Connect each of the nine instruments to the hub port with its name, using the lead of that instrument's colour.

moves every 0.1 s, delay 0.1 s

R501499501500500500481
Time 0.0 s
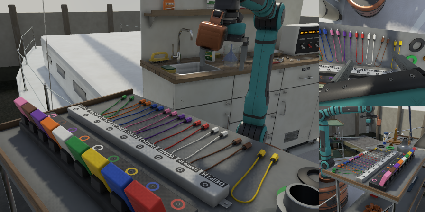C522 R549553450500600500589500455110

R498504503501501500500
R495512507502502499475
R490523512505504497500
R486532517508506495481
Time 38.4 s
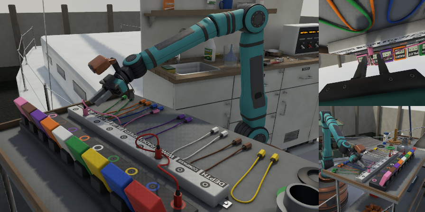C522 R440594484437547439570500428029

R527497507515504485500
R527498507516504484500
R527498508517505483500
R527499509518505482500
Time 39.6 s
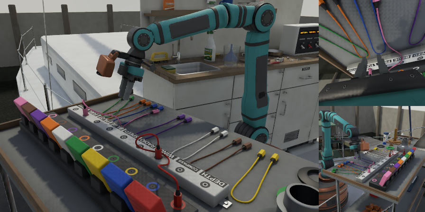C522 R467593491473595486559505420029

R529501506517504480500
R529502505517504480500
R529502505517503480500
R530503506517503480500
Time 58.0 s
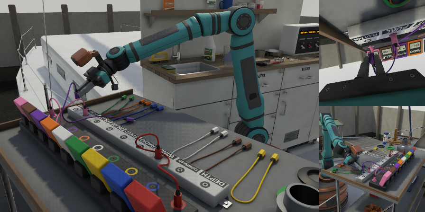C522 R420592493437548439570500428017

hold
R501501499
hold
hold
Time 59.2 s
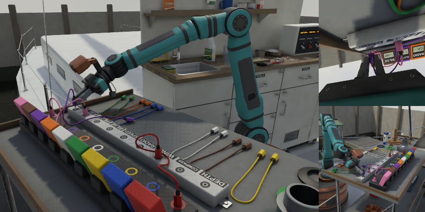C522 R418598492437547438570500428017

R501511500
R501512500
R500512499
R500513499
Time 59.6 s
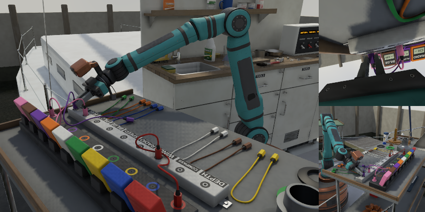C522 R418601492436545438570500428017

R500512499501500499500
hold
R501504500
R501498500
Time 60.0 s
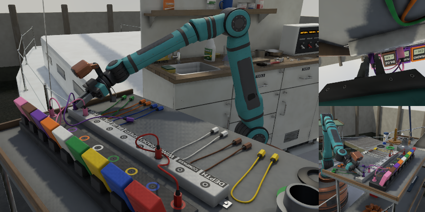C522 R418602492435544438569500428017

R501497501
hold
hold
R502496500
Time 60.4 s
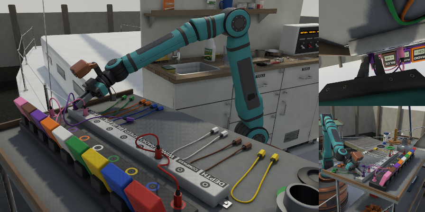C522 R418602492436546438570500428017

hold
hold
R502496501500500500512
hold
R502497501
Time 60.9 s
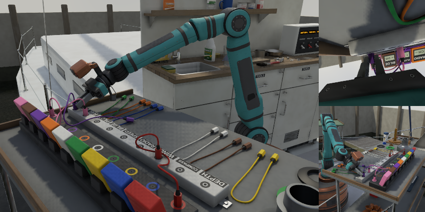C522 R418601492436547439569500428022

hold
R504496503
R510489509
R520480515
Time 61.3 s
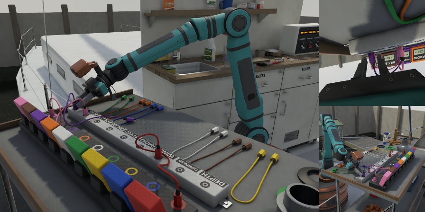C522 R418601492437547439570500428029

R529472519
R535472514503501497500
R535478505507504492500
R533485495511506487500
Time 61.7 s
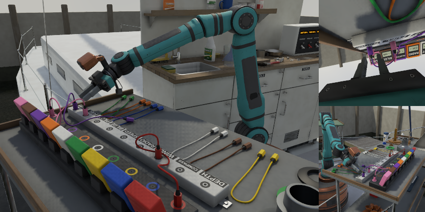C522 R426594497437547439569500428029

R530490490514508484500
R528492489515508482500
R527493489515509482500
R527494490515509481500
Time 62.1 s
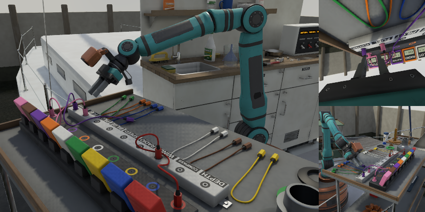C522 R436590494442564451564499423029

R528495489515509481500
R528495489514509481500
R527496489514509480500
R527497488513509480500
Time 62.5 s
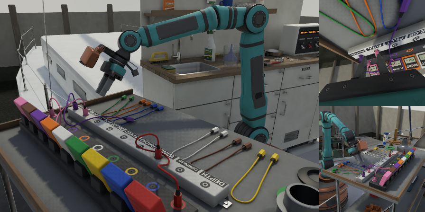C522 R444589490454582468556500417029

R528498487512508479500
R528499487512508479500
R528500487511508479500
R528502487511508479500
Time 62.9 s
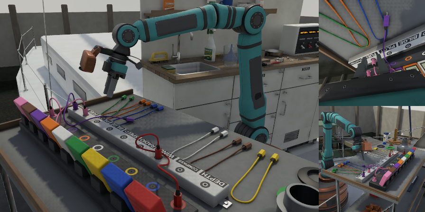C522 R453589486471594484548500412029

R528503487510508479500
R527506487509508478500
R526508488509508478500
R523511489508508479500
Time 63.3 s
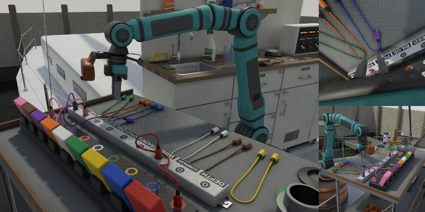C522 R462590482493600497540500408029

R520513491507507481500
R516515493505505484500
R512517496503504488500
R508515498502502492500
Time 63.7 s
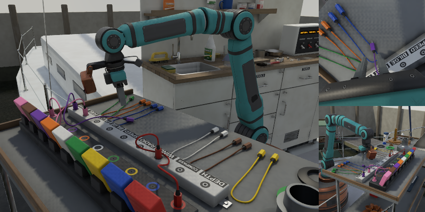C522 R468594479515599505532500405029

R505509499
hold
hold
hold
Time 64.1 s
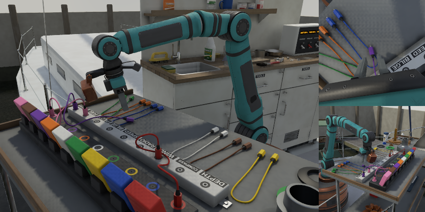C522 R470599478522597507530500405029

R498499500499501504487
R494498499497502507500
R491500498496503512500
R490503498495503514500
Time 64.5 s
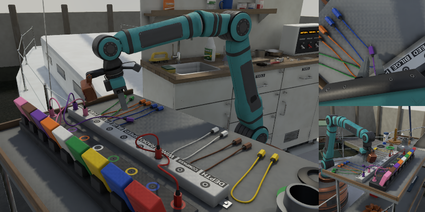C522 R469599478519598506529500404016

R492509498496503515500
R494513498496502513500
R497520499498502509500
R499522500
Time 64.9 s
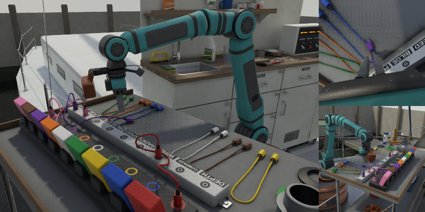C522 R466601477505600501526500403016

R500520500
R501514500
R501507500
R501503501
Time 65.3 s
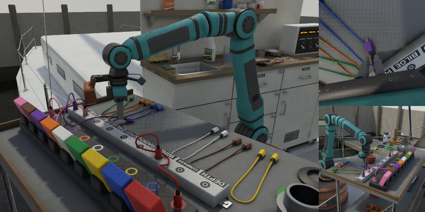C522 R465608477501600500525500403016

hold
hold
R502499500500500500485
hold
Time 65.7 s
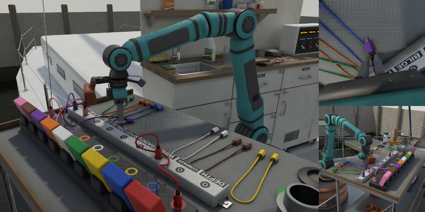C522 R465609477500600500525500403016

hold
hold
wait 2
R502489501
R503478502
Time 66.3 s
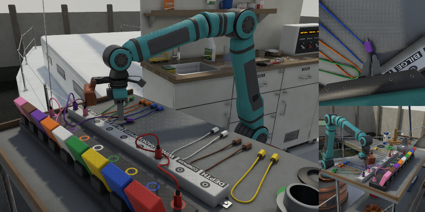C522 R465609477500600500525500403005

R509466505500500499500
R517461508501500496500
R532467515502500491500
R544479521504499487500
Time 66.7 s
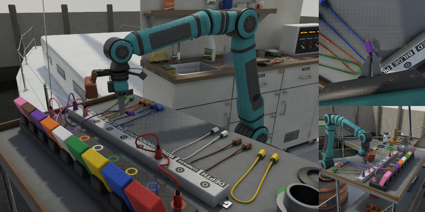C522 R467601478502600500525500403005

R549501524504499484500
R546519522504499483500
R535533516504500485500
R524537511504500488500
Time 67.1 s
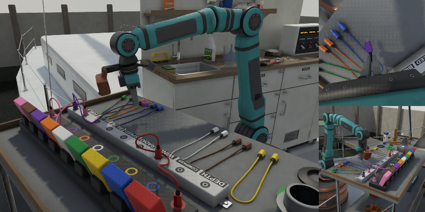C522 R481599485517599504526499403005

R514533506502500492500
R508526503
R504516502
R503508501500500500523
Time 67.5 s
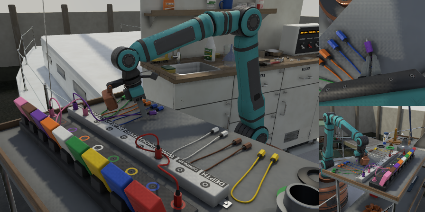C522 R487610487528596507526499403005

hold
hold
hold
hold
